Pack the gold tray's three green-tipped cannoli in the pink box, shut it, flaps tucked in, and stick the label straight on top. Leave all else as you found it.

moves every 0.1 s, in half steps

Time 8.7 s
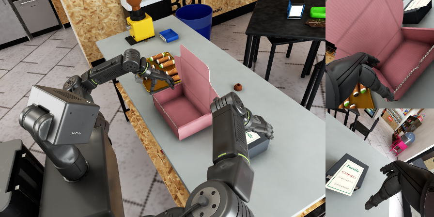C545 R550660369500600500597500524081t513490603i518589604m503590605r489590602l476588586e509608289 L476673453500600500403500476081t513510603i518411604m503410605r489410602l476412586e384658450

R499498497 L499498497
R497498497502500501500
R494500500510504507500
R485502501524512518500e503502484
R475500505540522532500e502500473
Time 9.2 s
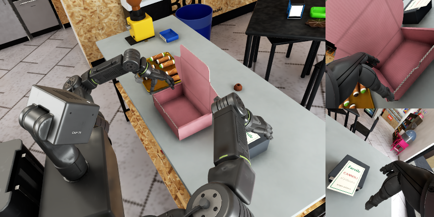C545 R549660370496600506598503522081t513490603i518589604m503590605r489590602l476588586e510609287 L476673453500600500403500476081t513510603i518411604m503410605r489410602l476412586e384658450

R466494508557534545500e501498458
R460480513573546561500e503502444
R458460514586560580500e502504429
R461434511599574599500e499506418
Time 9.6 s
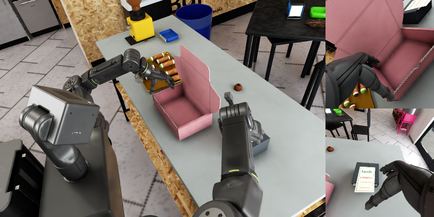C545 R541657374470582549595532503081t513490603i518589604m503590605r489590602l476588586e510608278 L476673453500600500403500476081t513510603i518411604m503410605r489410602l476412586e384658450

R470408501608586616500e496512406
R492382485614598635500e491518396
R519362460620604656500e485524390
R551356426624608676500e476528385
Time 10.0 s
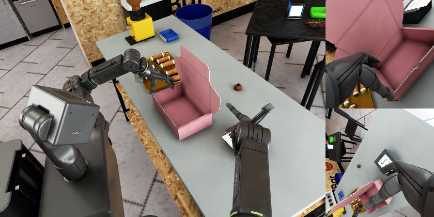C545 R539636374480504598542591505081t513490603i518589604m503590605r489590602l476588586e508610260 L476673453500600500403500476081t513510603i518411604m503410605r489410602l476412586e384658450

R582368388628606690500e468536383
R603398348634602700500
R609440316640596706500
R601488295646592706500
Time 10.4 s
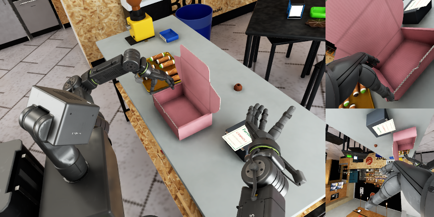C545 R559615350571464561463554575081t513490603i518589604m503590605r489590602l476588586e501617240 L476673453500600500403500476081t513510603i518411604m503410605r489410602l476412586e384658450

R579536286651588699500e440558397
R548580291650586688500e435560406
R513610307648586675500e432560416
R480624332638586659500e435560429
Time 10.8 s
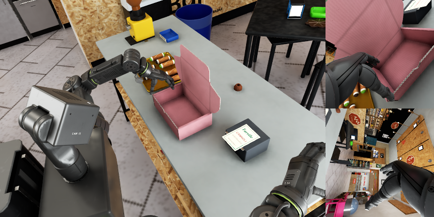C545 R571629312589544512515445582081t513490603i518589604m503590605r489590602l476588586e490627222 L476673452500600500403500476081t513510603i518411604m503410605r489410602l476412586e384658450

R455626358625584642500e433554439
R436618385609582627500
R424604409591576609500
R421588431573568593500
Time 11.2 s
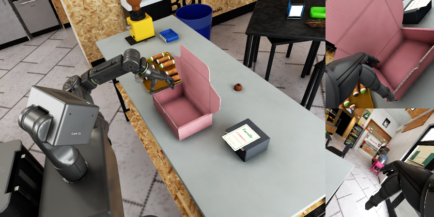C545 R562649292546585526583449521081t513490603i518589604m503590605r489590602l476588586e479637212 L476673452500600500403500476081t513510603i518411604m503410605r489410602l476412586e384658450

R428572448555558576500
R439554462542546560500
R453536475528532543500
R471520486515518526500
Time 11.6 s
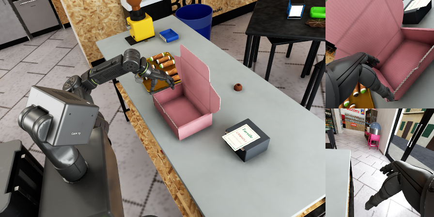C545 R548662283517587547597494476081t513490603i518589604m503590605r489590602l476588586e473643209 L476673452500600500403500476081t513510603i518411604m503410605r489410602l476412586e384658450

hold
R494502498
hold
R498500499500500500500
hold
R498498499 L498498499503502499500t500497501i500504501m500504500r500504500l500503502
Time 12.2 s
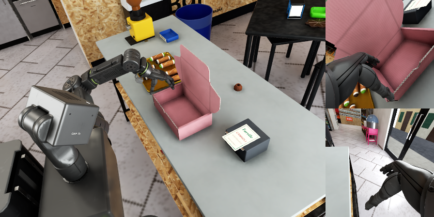C545 R546664282514587548596500473081t513490603i518589604m503590605r489590602l476588586e472643209 L476673452500600500403500476081t513510603i518411604m503410605r489410602l476412586e384658450

L501498498505512497500t500491501i500509501m500509500r500510500l500507504
L505496497510524495500t500488501i500513501m500512500r500512500l500509504e504516499
L508496496513534492500t500488500i500512500m500512500r500512500l501510504
L510494495518538491500t500489500i500511500m500512500r500512500l501509503
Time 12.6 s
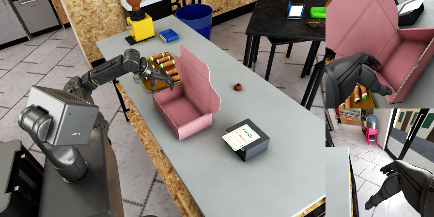C545 R546663282514587548596500473081t513490603i518589604m503590605r489590602l476588586e472643209 L477673452503600505401503488063t513499605i518424606m503422605r490422602l477422590e385660450

L510494495518540491500t500489500i500510500m500512500r500511500l500509501
L510496495518542491500t500491500i500504500m500503500r500506500
L509496497518542489500t500500499i500500499m500501500r500501500l500503500
L509496497518542489500t500498500i500502500m500502500r500502500l500502500
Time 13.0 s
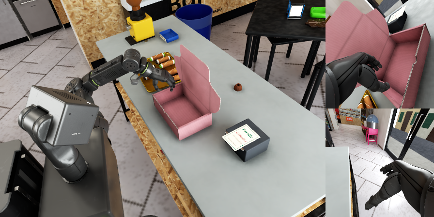C545 R546663282514587548596500473081t513490603i518589604m503590605r489590602l476588586e472643209 L480672452511598514401509514045t513489604i518432605m503430605r490432602l477431591e385661450

L509496497518542489500t501484498i500510499m500506499l500501500e506514500
L509496497518542491500t500499500i500501500m500501500r500501500e510516501
L509494497518542491500t500501500i500499500m500501500e508510502
L508494496518542491500
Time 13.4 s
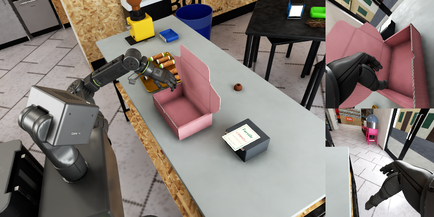C545 R546663282514587548596500473081t513490603i518589604m503590605r489590602l476588586e472643209 L482672452521595521409511540038t513485604i518435605m503434605r490433602l477432592e386664450

L508496496518542491500
L508496496518542489500
L509496497518542489500r500501500
L509496497518542491500
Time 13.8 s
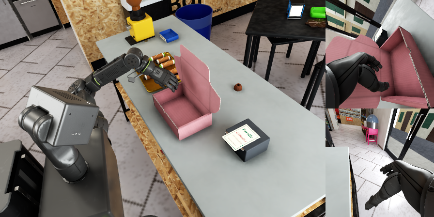C545 R546663282514587548596500473081t513490603i518589604m503590605r489590602l476588586e472643209 L484671451533591524424511564040t513487604i518434605m503434605r490433602l477432591e387664451

L509496497519542492500
L509496497519542492500
L509494499518542489500
L509496499518542491500
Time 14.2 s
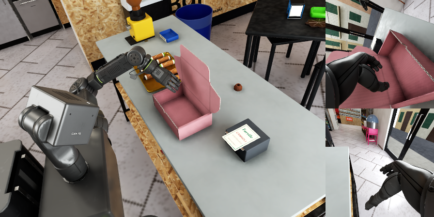C545 R546663282514587548596500473081t513490603i518589604m503590605r489590602l476588586e472643209 L487670451544586525443506582040t513487604i518434605m503434605r490434602l477432591e390663452

L509496499516538490500
L507496498513532492500
hold
L500498500504508499500
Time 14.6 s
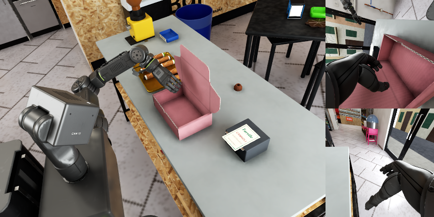C545 R546663282514587548596500473081t513490603i518589604m503590605r489590602l476588586e472643209 L488670451553582522460501592040t513487604i518434605m503434605r490434602l477432591e392662453

hold
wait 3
L499498497
L497498497
hold
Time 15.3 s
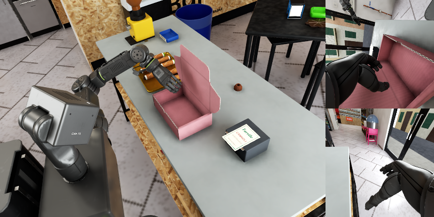C545 R546663282514587548596500473081t513490603i518589604m503590605r489590602l476588586e472643209 L488670451553582522462500592040t513487604i518434605m503434605r490434602l477432591e392661453

hold
L498498499
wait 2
B500501500
B497508499
B494519497
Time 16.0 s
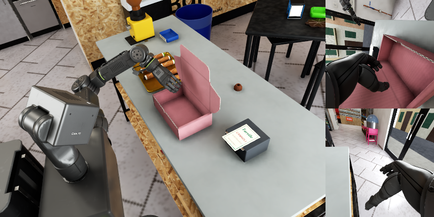C545 R546664283513587548596500473081t513490603i518589604m503590605r489590602l476588586e472643210 L488669451553582522462500592040t513487604i518434605m503434605r490434602l477432591e392661454

B490532494
B487543493
B484552492
B482557491
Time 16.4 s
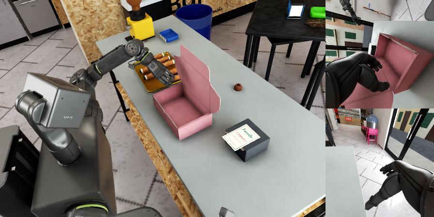C545 R537663293514587548596500471081t513490603i518589604m503590605r489590602l476588586e460643224 L482669463553582521463500593040t513487604i518434605m503434605r490434602l477432591e385662470

B481561489
B481562489
B481560490
B483555491
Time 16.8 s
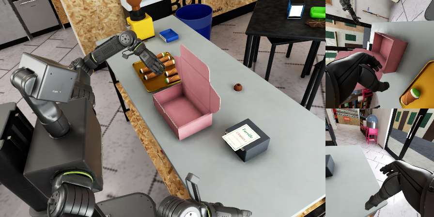C545 R520663316516587547595500468081t513490603i518589604m503590605r489590602l476588586e443643246 L471669487554582519467500594040t513487604i518434605m503434605r490434602l477432591e375661494

B485548492
B488540494
B491529495
B495517497
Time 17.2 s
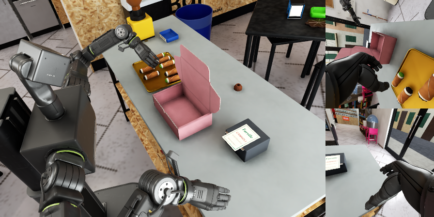C545 R511663329517587547594500466081t513490603i518589604m503590605r489590602l476588586e432643261 L465670501554582518468500595040t513487604i518434605m503434605r490434602l477432591e369661511

hold
hold
hold
hold
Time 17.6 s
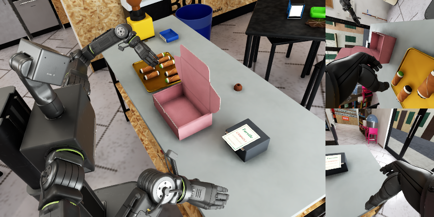C545 R510664330517587547594500466081t513490603i518589604m503590605r489590602l476588586e431643262 L465669502554582518469500595040t513487604i518434605m503434605r490434602l477432591e369661512

hold
hold
hold
hold
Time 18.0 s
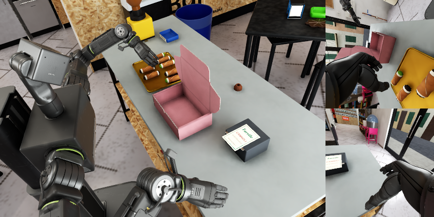C545 R510663331517587547594500466081t513490603i518589604m503590605r489590602l476588586e431643262 L464669503554582518469500595040t513487604i518434605m503434605r490434602l477432591e369661512

L522518497500502500500
L550538495500504500500
L575558495500506500500
L584566493500506500500
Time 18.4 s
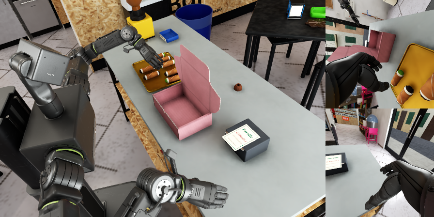C545 R510663330517587547594500466081t513490603i518589604m503590605r489590602l476588586e431643262 L472675502554582516471500596040t513487604i518434605m503434605r490434602l477432591e373657514

L582566493501506498500
L571558493501506498500
L547538496
hold
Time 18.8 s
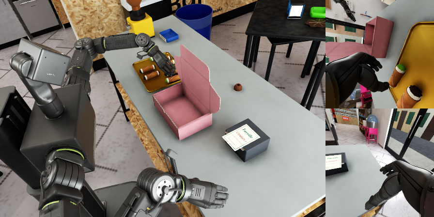C545 R510663330517587547594500466081t513490603i518589604m503590605r489590602l476588586e431643262 L485686501555582514474500597040t513487604i518434605m503434605r490434602l477432591e384648516

hold
hold
hold
hold
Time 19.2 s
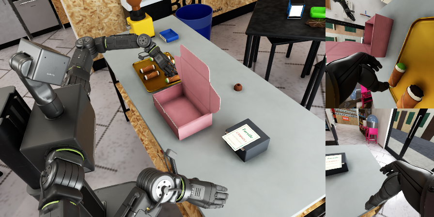C545 R510663330517587547594500466081t513490603i518589604m503590605r489590602l476588586e431643262 L486686501555582514474500597040t513487604i518434605m503434605r490434602l477432591e384647516

L504520499500504500500
L508538501500506500500
L510548503500508500500
L510544503
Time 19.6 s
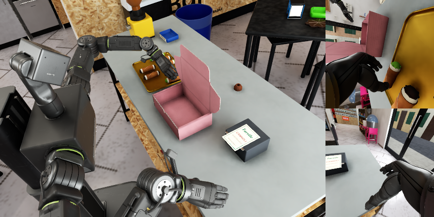C545 R510663330517587547594500466081t513490603i518589604m503590605r489590602l476588586e431643262 L488693501556582512478500598040t513487604i518434605m503434605r490434602l477432591e387646516

L508540502
L506534502
L502522501
Le505490497
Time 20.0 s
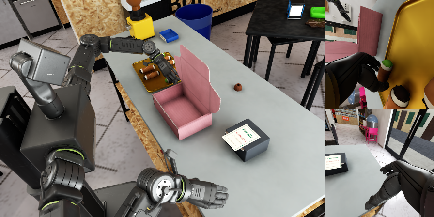C545 R510663330517587547594500466081t513490603i518589604m503590605r489590602l476588586e431643262 L489698502556582512478500598040t513487604i518434605m503434605r490434602l477432591e390645516

hold
hold
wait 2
Lt500497500i500503500m500503500r500503500l500504500
Lt500495500i500505500m500505500r500505500l500506500
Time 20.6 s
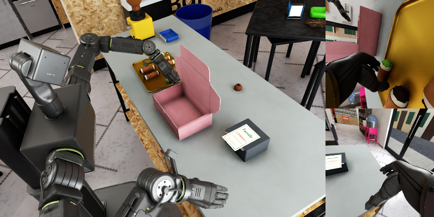C545 R510663330517587547594500466081t513490603i518589604m503590605r489590602l476588586e431643262 L489698502556582512478500598040t513487604i518434605m503435605r490434602l477432591e390644516

Lr500505500l500506500
Lt500496500i500499500m500505500r500505500l500506500
Lt500496500m500505500r500505500l500506500
Li500499500m500505500r500505500l500505500
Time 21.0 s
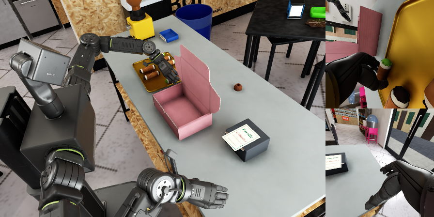C545 R510663330517587547594500466081t513490603i518589604m503590605r489590602l476588586e431643262 L489698502556582512478500598032t513482604i518435605m504440605r490440602l477439592e390644516

Lt500496500m500505500r500505500l500505500
Lt500498500i500502500m500501500r500501500l500499500
Lt500493498i500504499m500501499
hold
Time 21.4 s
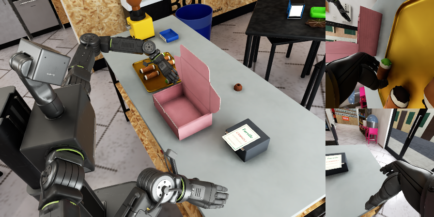C545 R510663330517587547594500466081t513490603i518589604m503590605r489590602l476588586e431643262 L489698502556582512478500598029t513480604i518435605m503442606r490444602l476442592e390644516

Lt500492499i500505500m500504499r500501500l500501500
Lt500495499m500506498
Li500504500
Lt499496499
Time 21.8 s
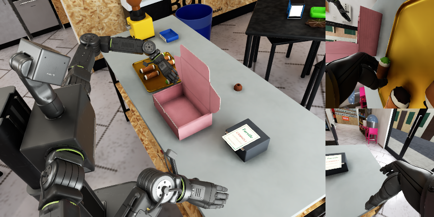C545 R510663330517587547594500466081t513490603i518589604m503590605r489590602l476588586e431643262 L489698502556582512478500598026t514478604i518437605m503441605r490445602l476443592e390644516

hold
hold
L497490503
L496478507
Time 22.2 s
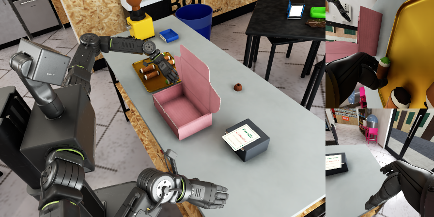C545 R510663330517587547594500466081t513490603i518589604m503590605r489590602l476588586e431643262 L489698502556582512478500598026t514478604i518437605m503442605r490445602l476443592e390644516

L492458512
L485438514
L474426510502498501500
L460422500500494500500
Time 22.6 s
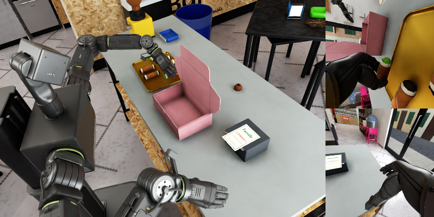C545 R510663330517587547594500466081t513490603i518589604m503590605r489590602l476588586e431643262 L486689504556582512478500598025t514478604i518439605m503442605r490445602l476443592e386645516

L439426481500488500500
L425432459500484500500
L430442429500482500500t498494499i500502500r500501500l500501500
L451454405500482500500e471532491
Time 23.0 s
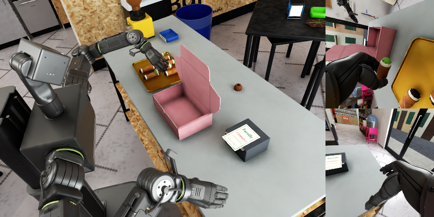C545 R510663330517587547594500466081t513490603i518589604m503590605r489590602l476588586e431643262 L477678500555582516471500596025t513478604i518439605m503442605r490445602l476443592e376659514

L486470384500486500500
L516484377499490502500
L539494376499492502500
L550498377498494499500
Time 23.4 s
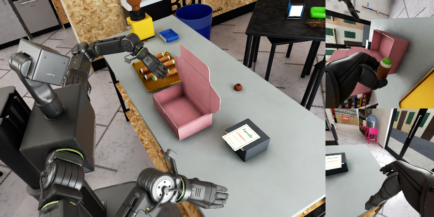C545 R510663330517587547594500466081t513490603i518589604m503590605r489590602l476588586e431643262 L476673478552582523462499592025t512479604i518440605m503442605r490446602l476444592e379652515

L553500378499496497500
L553500378499496497500e608382484
L553502378498496499500e619388471
L553504378
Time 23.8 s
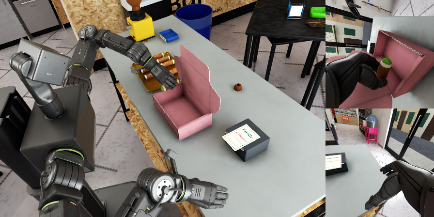C545 R510663330517587547594500466081t513490603i518589604m503590605r489590602l476588586e431643262 L487673457552582525458499591025t512479604i518440605m503442605r490446602l476444592e398631514

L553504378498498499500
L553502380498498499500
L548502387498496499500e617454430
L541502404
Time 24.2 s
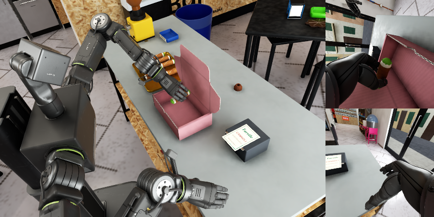C545 R510664330517587547594500466081t513490603i518589604m503590605r489590602l476588586e431643262 L495673439551582526456499590025t512479604i518440605m503442605r490446602l476444592e420617502

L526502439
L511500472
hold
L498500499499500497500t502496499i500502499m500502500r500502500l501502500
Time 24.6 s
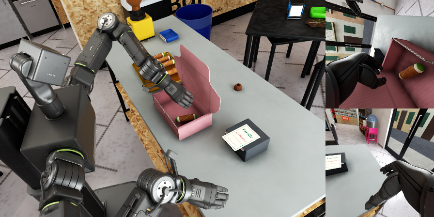C545 R510663330517587547594500466081t513490603i518589604m503590605r489590602l476588586e431643262 L500673429551582526455499590017t512473603i518440605m503446604r490446602l476444592e427615497

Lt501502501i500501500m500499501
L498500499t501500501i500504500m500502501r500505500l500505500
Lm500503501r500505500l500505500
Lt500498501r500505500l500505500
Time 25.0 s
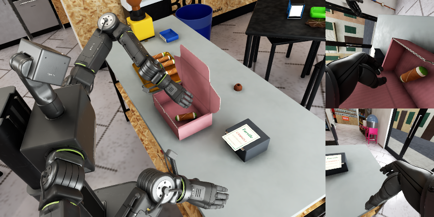C545 R510663330517587547594500466081t513490603i518589604m503590605r489590602l476588586e431643262 L500674429551582526455500589016t513473604i518443605m503447605r490449602l477448592e427615497

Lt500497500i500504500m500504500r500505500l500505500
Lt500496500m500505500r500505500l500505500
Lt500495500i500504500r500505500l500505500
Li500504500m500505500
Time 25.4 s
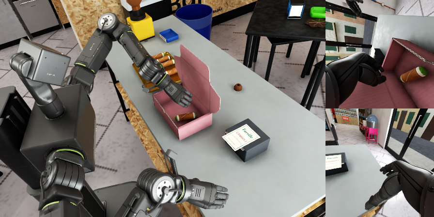C545 R510663330517587547594500466081t513490603i518589604m503590605r489590602l476588586e431643262 L500674429551582526455500589007t513470604i517447605m503452605r490455602l476454592e427615497

Lt500496500i500504500m500505500
Lt500495500i500504500
L497504501499502502500t500507500i500497500m500491500r500490500l500491500
L498512506498510506500t500514500i500490500m500487500r500486500l500485500
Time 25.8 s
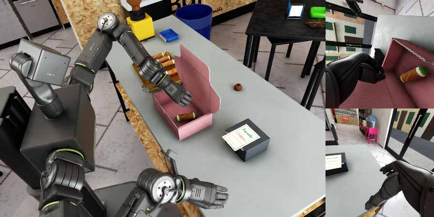C545 R510663330517587547594500466081t513490603i518589604m503590605r489590602l476588586e431643262 L500674429551582525456500590000t513466605i518451605m503456605r490456602l476455592e427615497

L498520508498516508500t500520500i500485500m500484500r500483500l500483500
L499524510497518510500t500516500i500486500m500485500r500483500l500483500
L499526510496518511500m500489500r500490500
L499526510496520511500m500493500r500493500
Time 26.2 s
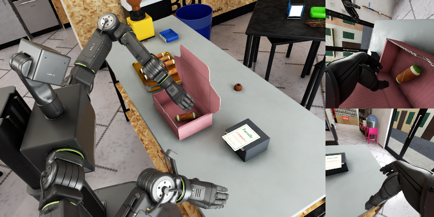C545 R510663330517587547594500466081t513490603i518589604m503590605r489590602l476588586e431643262 L500677430549585520464499593034t513484605i518436605m503439605r489437603l476436592e427616498

L499526510496520511500l501498500
L498526508497520510500t500501500
L497526510497520510500
L497526510497520510500e507532511
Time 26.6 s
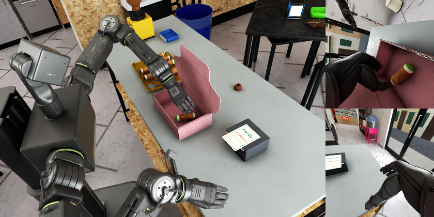C545 R510663330517587547594500466081t513490603i518589604m503590605r489590602l476588586e431643262 L500682431545588512476499597041t513487605i518434605m503434605r489433602l477432592e428619499

L497526510496520511500e511530506
L499526508496518511500e511528504
L500520506498516508500e509526505
L499512504
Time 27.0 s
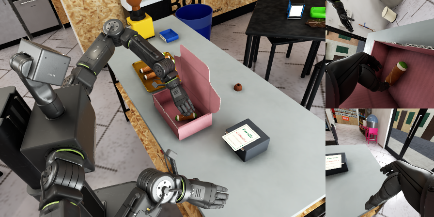C545 R510664330517587547594500466081t513490603i518589604m503590605r489590602l476588586e431644262 L500688432540592505488500599041t513487605i518434605m503434605r489433602l477432592e429625501

L497504501499504502500
hold
L497498501
hold
L497506501
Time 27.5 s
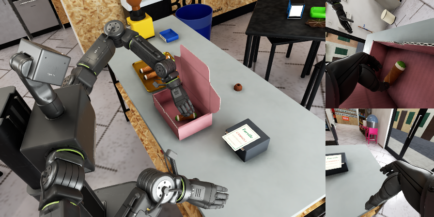C545 R510663330517587547594500466081t513490603i518589604m503590605r489590602l476588586e431643262 L500688432539592504490500600041t513487605i518434605m503434605r489433602l477432592e429626501

L498524499500502500500e508498494
L498538499e514496490
L500540500e517492485
L499536502e514496488
